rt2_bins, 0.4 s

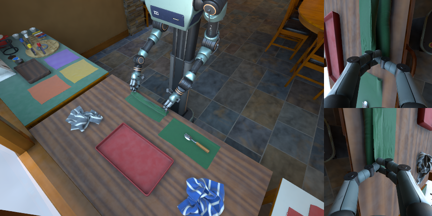R 323 -156 815, 58 21 -79, 81 -1 59, 0, tips 0 -5 143, 12 4 144, -12 6 145. L 322 154 817, 57 -24 -79, -81 1 -59, 0, tips 0 2 143, 12 0 143, -12 -6 145. Base. Camera 897 564 1724, -49 -38 -78, -61 79 0

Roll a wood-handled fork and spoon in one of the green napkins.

0 124 128 125 128 120 130 255 128 128 128 128 128 128 128 128 128 122 128 124 127 119 128 255 128 128 128 128 128 128 128 128 128 128 128 128
